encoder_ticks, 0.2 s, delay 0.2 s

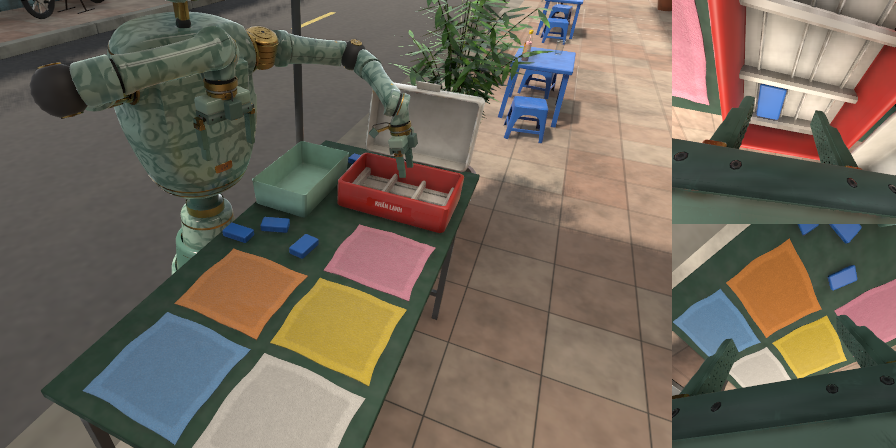R joints 115 36 -89 113 -110 117 -141, 391 -127 392, 0 0 -100, 0 100 0, 110. L joints 74 69 -85 94 93 -78 69, 497 444 153, 24 8 -97, -31 95 0, 64. Torso joints 373. Base. Camera 1200 -644 854, -55 60 -59, 73 69 2
3356,2459,1038,3339,802,3381,445,110,2895,2835,1085,3122,3101,1159,2839,64,373,0,0,2048

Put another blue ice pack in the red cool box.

3356,2459,1038,3339,802,3381,445,110,2845,3005,1077,3358,3023,1205,2903,64,373,0,0,2048
